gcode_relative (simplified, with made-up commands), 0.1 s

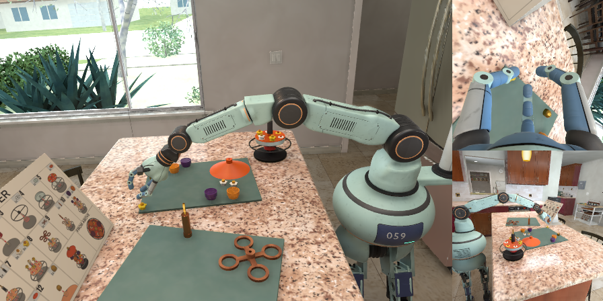R -20 -862 999, -1 -68 -73, -87 -35 34, 33, tips 0 -24 146, 21 12 147, -21 12 146. Base. Camera 962 -502 1590, -91 -4 -42, -2 100 -6

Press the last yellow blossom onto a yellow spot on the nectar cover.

G91 G1 X0.5 Y-0.7 Z-3.5 A0.0 B0.0 C0.0 S46.9
M100 (base) 0.3 0.0 0.0
